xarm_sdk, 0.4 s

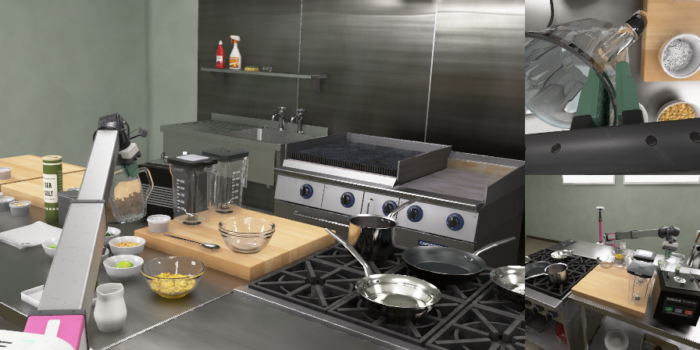R 841 -988 207, 0 -45 -90, -99 -14 7, 11. Camera -754 359 655, 60 -77 -21, -79 -62 3
arm.set_servo_cartesian([841.5, -987.6, 207.1, 175.7, -26.1, -80.0])
arm.set_gripper_position(97)

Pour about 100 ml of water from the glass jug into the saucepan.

arm.set_servo_cartesian([817.2, -965.1, 251.7, 176.8, -26.6, -83.2])
arm.set_gripper_position(1)
